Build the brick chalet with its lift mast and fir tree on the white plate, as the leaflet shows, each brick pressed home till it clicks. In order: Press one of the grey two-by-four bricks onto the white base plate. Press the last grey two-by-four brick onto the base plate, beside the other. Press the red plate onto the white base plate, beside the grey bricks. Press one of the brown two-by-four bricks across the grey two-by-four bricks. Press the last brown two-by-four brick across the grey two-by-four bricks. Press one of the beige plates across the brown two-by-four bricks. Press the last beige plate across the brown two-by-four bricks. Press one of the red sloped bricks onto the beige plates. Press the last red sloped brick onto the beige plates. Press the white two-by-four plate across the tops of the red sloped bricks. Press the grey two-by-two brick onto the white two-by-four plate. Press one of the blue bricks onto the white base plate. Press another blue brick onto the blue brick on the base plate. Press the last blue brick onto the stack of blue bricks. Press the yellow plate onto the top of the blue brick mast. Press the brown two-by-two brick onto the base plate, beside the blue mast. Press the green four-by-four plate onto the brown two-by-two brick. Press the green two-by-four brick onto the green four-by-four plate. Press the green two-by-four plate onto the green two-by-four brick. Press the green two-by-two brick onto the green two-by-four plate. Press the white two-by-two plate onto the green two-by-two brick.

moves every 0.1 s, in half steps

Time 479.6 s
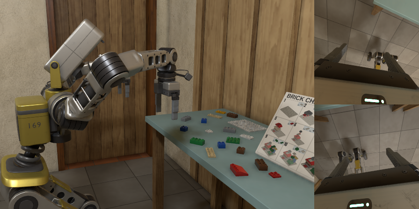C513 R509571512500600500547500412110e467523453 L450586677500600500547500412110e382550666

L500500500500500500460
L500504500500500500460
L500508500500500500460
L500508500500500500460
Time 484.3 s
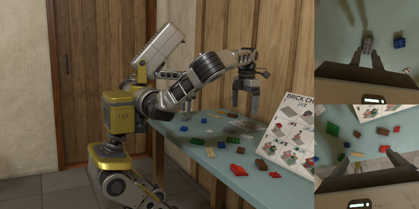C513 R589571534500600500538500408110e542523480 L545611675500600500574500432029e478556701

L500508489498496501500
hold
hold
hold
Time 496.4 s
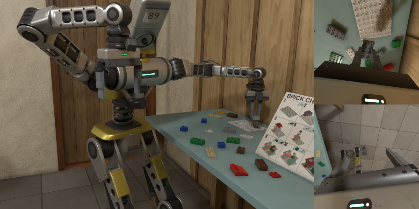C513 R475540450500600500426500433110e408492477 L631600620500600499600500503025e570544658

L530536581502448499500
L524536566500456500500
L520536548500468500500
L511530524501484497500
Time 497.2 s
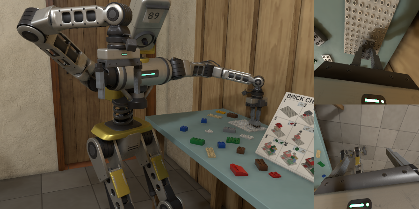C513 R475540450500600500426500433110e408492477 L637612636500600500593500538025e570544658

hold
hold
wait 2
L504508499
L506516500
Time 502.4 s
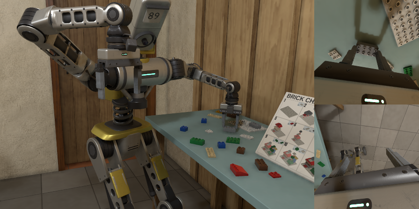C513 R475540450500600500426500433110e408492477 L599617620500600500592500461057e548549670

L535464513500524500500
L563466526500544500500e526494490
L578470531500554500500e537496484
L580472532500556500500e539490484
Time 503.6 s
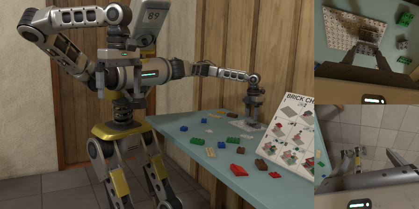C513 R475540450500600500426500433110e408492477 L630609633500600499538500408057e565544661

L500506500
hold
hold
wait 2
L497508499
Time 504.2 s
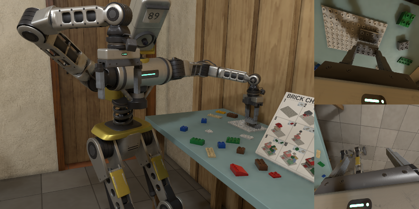C513 R475540450500600500426500433110e408492477 L630609633500600499539500408057e565544661

L497516497502502499500
L497522499
L500522500
L503518501
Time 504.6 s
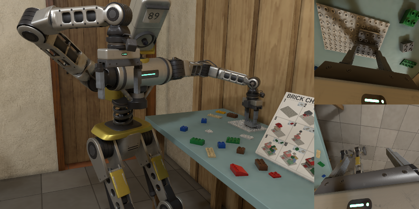C513 R475540450500600500426500433110e408492477 L630614632500600500538500407057e566544661

L503512501
L502510499
L502512499
L500520500e503508497
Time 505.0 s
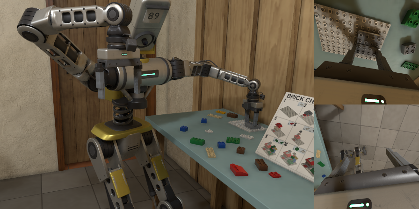C513 R475540450500600500426500433110e408492477 L631616632500600500538500407057e567543660

L498526501
L498530501
L498530501
hold
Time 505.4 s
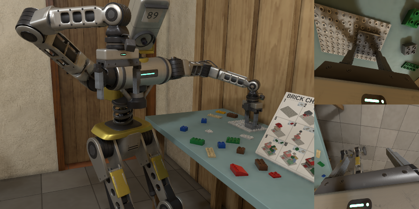C513 R474541450501600500426500433110e408492477 L631617632501600501538500407057e567544660

hold
hold
L498514501
L498502501498500501510
L498498501498500501507
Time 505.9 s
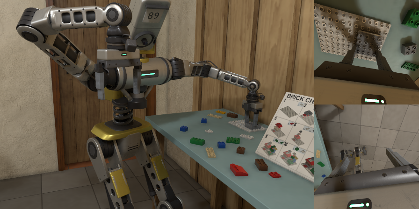C513 R475541450500600500426500433110e408492477 L631617632501600500538500407066e566544661

hold
L500498500500500500500
L499496498
L498482494
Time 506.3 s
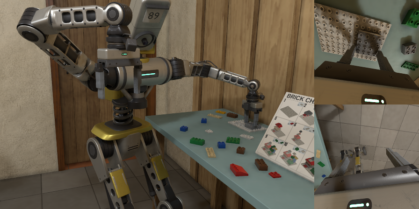C513 R475540450500600500426500433110e408492477 L630617632500600500538500407064e566544661

L494466485
L484468451500502500500
L473478416500504500466
L467484399500506500500e522500483
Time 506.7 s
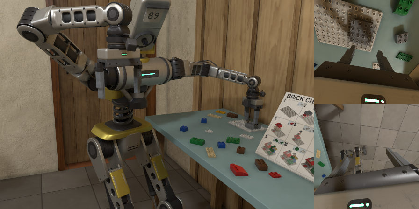C513 R475540450500600500426500433110e408492477 L627610622501600500536500407060e567543660

L466486397501506502500
L468486397500504500500
L467486395500504500500
L469486394498506501500
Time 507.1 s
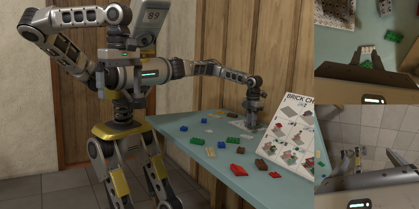C513 R475540450500600500426500433110e408492477 L620607599501600501533501406030e574541654

L474486395498506501500
L476486396
L478486395500504500500
L479488392500506500500
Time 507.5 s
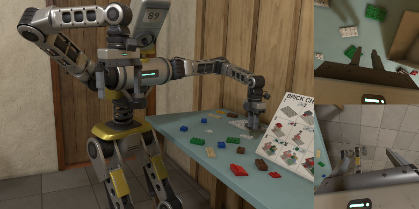C513 R475540450500600500426500433110e408492477 L614604575501600501529500404030e586537640

L483488391498506501500e544476411
L486492392498504501500e538472407
L488498393500504500500e532484403
L490510393500506500500e525490399
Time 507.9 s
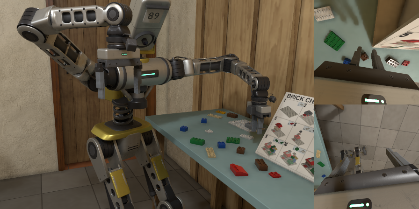C513 R475540450500600500426500433110e408492477 L611602551501600501526501403030e594532619

L492518392498506501500
L495518393498504501500
L495520393500504500500
L499522394500506500500
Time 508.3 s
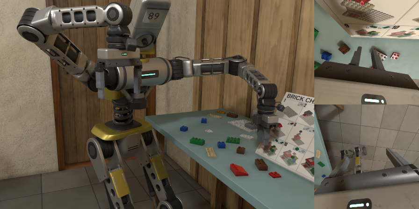C513 R475540450500600500426500433110e408492477 L609607527500600501522501403030e597533595

L501522393497506499500
L503520392497504499500
L504520396499504498500
L503520411499504498500
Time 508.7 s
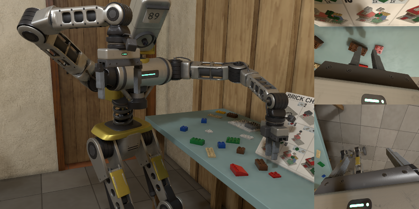C513 R475540450500600500426500433110e408492477 L610611503500600501519501402030e591539570

L504520430499504498500
L504520460
L503520484
hold
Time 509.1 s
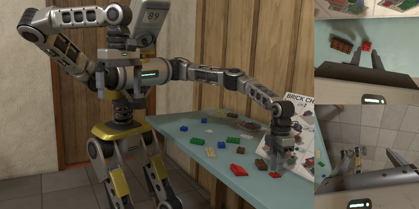C513 R475540450500600500426500433110e408492477 L610616493500600501517500401030e584544558

hold
hold
hold
hold
hold
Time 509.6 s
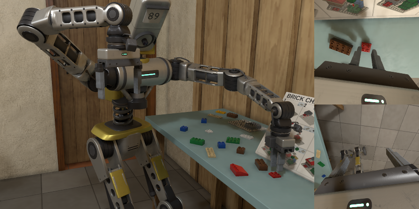C513 R475540450500600500426500433110e408492477 L610616493501600500517500401030e584544558

L498510501501498502500
L499520503499494503500
L499526503499494503500
L501524502500496500500
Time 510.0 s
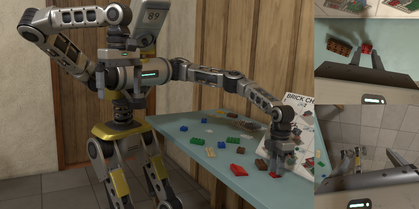C513 R475540450500600500426500433110e408492477 L610620494499600500520500402030e583546558

L497518499
L497512499
L500506500
hold
hold
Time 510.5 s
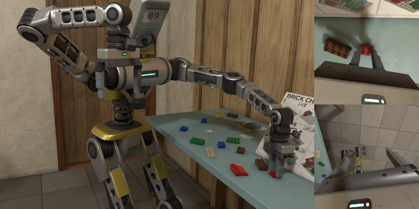C513 R474540450500600500426500433110e408492477 L610622494500600500521500402030e583548557

L501504502500500500470
hold
hold
hold
L501502502
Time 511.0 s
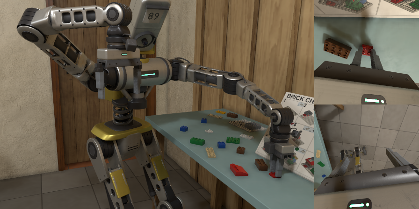C513 R475540450500600500426500433110e408492477 L610622493500600500521500402025e583547558

L501484502
L498464507
L492454531500498500500
L484456561
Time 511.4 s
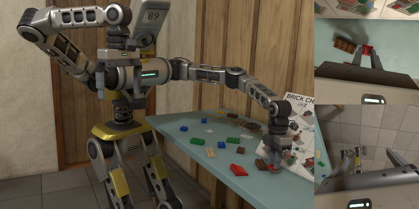C513 R475540450500600500426500433110e408492477 L609614498500600500522500402025e587543563

L479470587501498502500
L471486600501496502500e539466605
L469496605501496502500e529474609
L469498607501496502500e520484606
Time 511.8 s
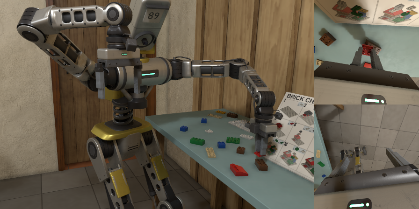C513 R475540450500600500426500433110e408492477 L602611520500600500524500403025e596535586

L472498608e511490605
L474498610501496502500e502492610
L479496610
L485498610502496499500
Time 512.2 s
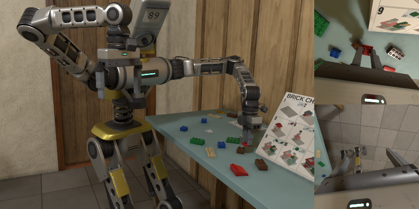C513 R475540450500600500426500433110e408492477 L597610544499600499526499404025e596533610

L493498609502496499500
L500498611
L509496610501498502500
L517496609502496499500
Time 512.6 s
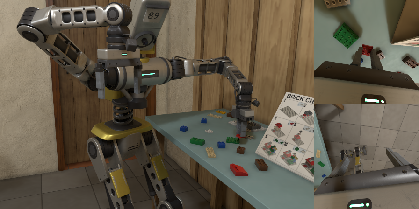C513 R475540450500600500426500433110e408492477 L598610569499600499529499404025e588536635

L527498607502496499500
L534498605500496500500
L542498602500496500500
L549498597502496499500e448522549
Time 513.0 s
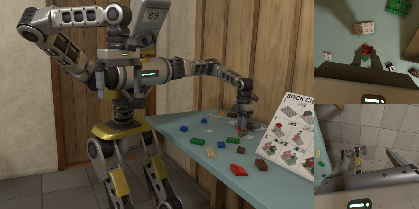C513 R475540450500600500426500433110e408492477 L606609592500600499532499405025e575541654

L556498594e459522534
L563496590502496499500
L568496586
L573498582500498500500
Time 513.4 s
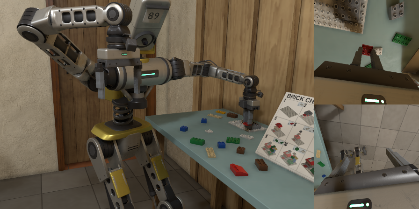C513 R475540450500600500426500433110e408492477 L620608611499600500534500406025e568544660

L574498579500496500500
L576496579502496499500e515498488
L576496579502498499500e523502481
L575498575502498499500
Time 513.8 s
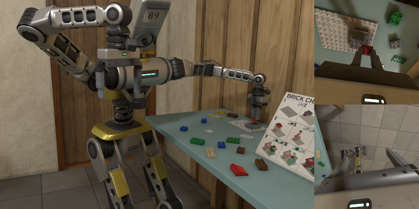C513 R475540450500600500426500433110e408492477 L637608629498600500536500407025e570543657

L564504564501498497500
L550512550501498497500
L530518529
L512520510
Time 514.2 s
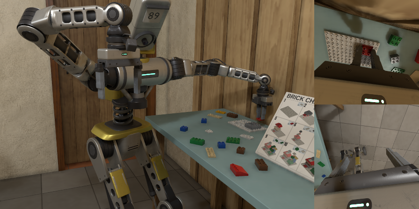C513 R475540450500600500426500433110e408492477 L646611639499600500537500407025e576541652

L502518499
L499512498
L499506498
hold
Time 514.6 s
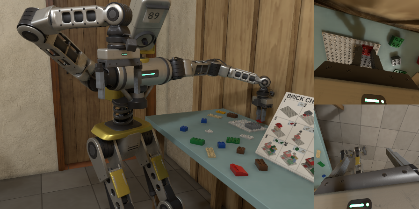C513 R475540450500600500426500433110e408492477 L646613638500600500537500407025e577541651

hold
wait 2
L501506502500498500500
L501512502
L501518502500498500500
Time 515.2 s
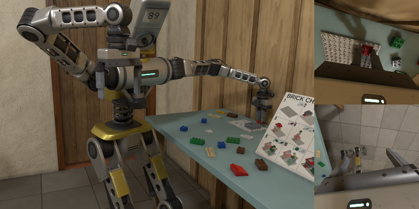C513 R475540450500600500426500433110e408492477 L646615639500600500538500408025e577541651

L501522502
L498520501
L497514497
L497510497
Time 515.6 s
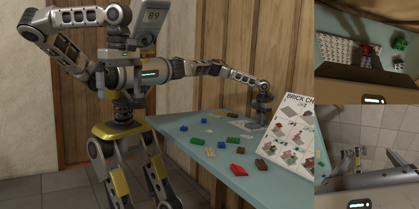C513 R475540450500600500426500433110e408492477 L645618639500600500539500408025e578541650

L500510500
L501518502
L500526500
L500528500
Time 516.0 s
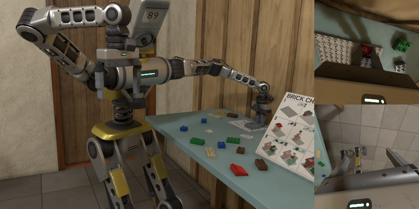C513 R474540450500600500426500433110e408492477 L646620639500600500539500408025e579540649

L500528500
hold
hold
hold
L500514500
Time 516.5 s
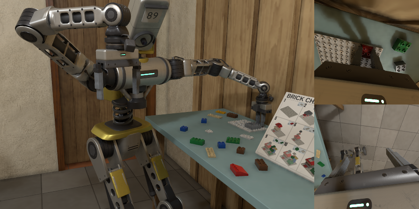C513 R474541450500600500426500433110e408492477 L646620639500600500539500408025e580540648

L500500500500500500510
L500498500500500500507
hold
hold
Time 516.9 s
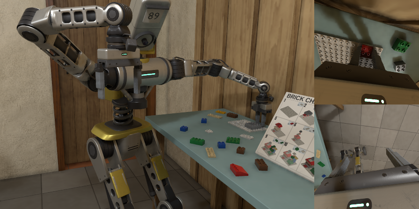C513 R475540450500600500426500433110e408492477 L646620638500600500539500408032e579541649

L501496502
L501482502
L496466508
L484462532498494501500
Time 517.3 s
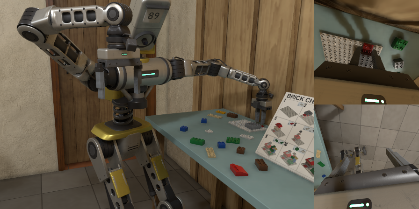C513 R475540450500600500426500433110e408492477 L645615640500600500539500408032e577541651

L473466559498488501530
L465480579500486500500
L461494585500486500500
L460502587501486502500
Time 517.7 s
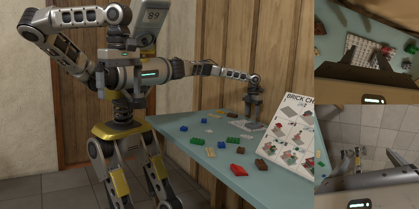C513 R475540450500600500426500433110e408492477 L637611658500600499549500413062e567542660

L462504589503484501500e458510526
L462502587500484500500
L462502587500484500500
L462502587500484500500
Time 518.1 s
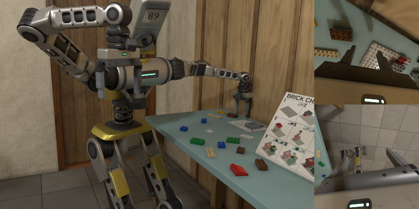C513 R475540450500600500426500433110e408492477 L628612677500600500559500419062e559544665

L462504582500486500500
L468504574500488500500e481508507
L474502561502490499500e485510506
L481502541502492499500
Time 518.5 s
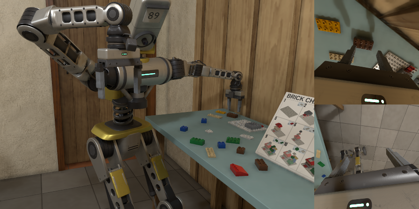C513 R475540450500600500426500433110e408492477 L621612692500600500566500425062e555545667

L487500524
L495500510500498500500
hold
hold
hold
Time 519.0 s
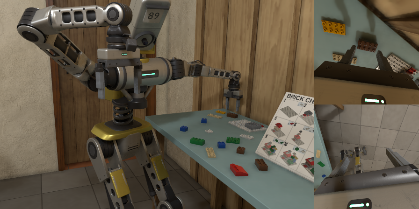C513 R475540450500600500426500433110e408492477 L620613694500600500567500426062e554545668

hold
L502508499
L504518500501502502500
L504526500
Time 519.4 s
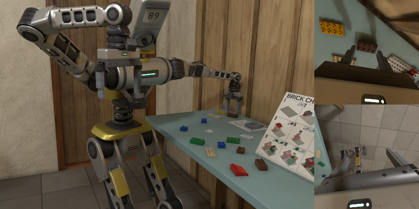C513 R475540450500600500426500433110e408492477 L621615694499600500567500425062e556546667

L502526499
L502520499
L502512499500500500460
L500504500500500500460
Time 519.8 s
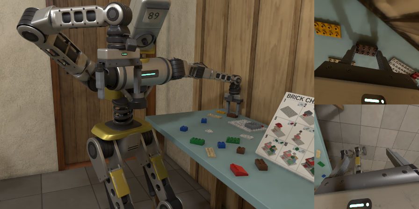C513 R475540450500600500426500433110e408492477 L621619694499600500567501425056e557547666

L498502501500500500460
L498504501500500500490
L498500501500500500490
L499484498500498500490
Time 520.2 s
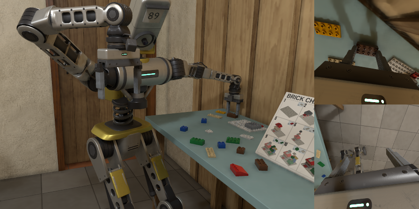C513 R475540450500600500426500433110e408492477 L621618694500600500567500426057e557547666

L501468487500492500500
L510466452500474500500
L521474418500454500500e491490505
L523480402501446502500e500496500
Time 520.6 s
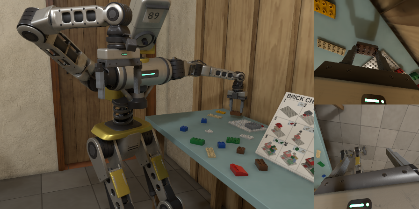C513 R475540450500600500426500433110e408492477 L624612681500600500583500444057e555544667

L522482398500444500500
L522480398500442500500
L524480397498442501500
L524482397498442501500e526498484
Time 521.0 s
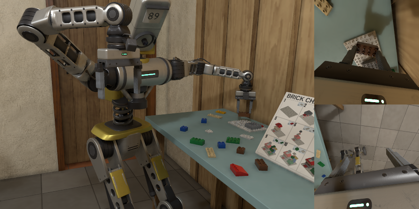C513 R475540450500600500426500433110e408492477 L629607658499600500599501484057e558542666

L523482400500442500500e534498481
L525482399500444500500e536498476
L523484402500446500500
L520492416499452498500
